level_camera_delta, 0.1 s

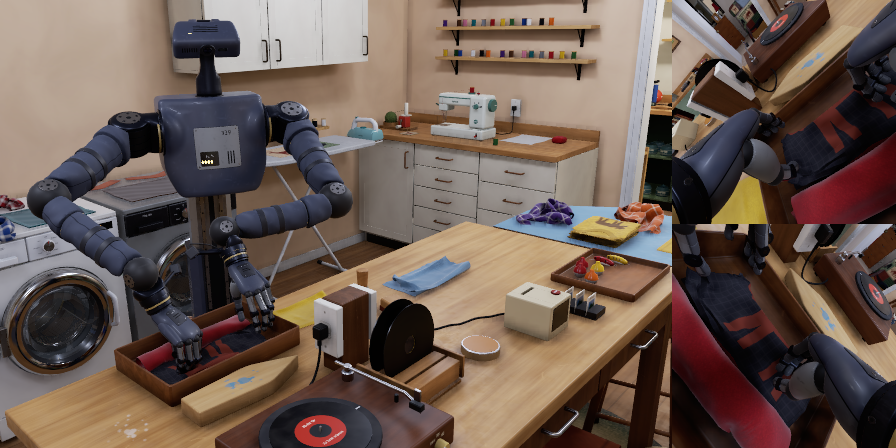R -350 711 1256, -13 99 9, 92 16 -36, 9, tips 15 35 125, 21 58 126, 4 59 125, -13 60 122, -28 62 109. L -223 671 1378, 0 100 -1, -65 1 76, 64, tips 16 -21 124, 21 -100 126, 4 -100 125, -12 -100 122, -28 -74 110. Base. Camera 734, -1 30 95, 100 2 0

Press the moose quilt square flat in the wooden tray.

R500500499500500500509t500496500i500509501m500506501r500504500l501503500 L502496501500500500496t499499500i500505500m500506500r500504500l500504500 B500500500
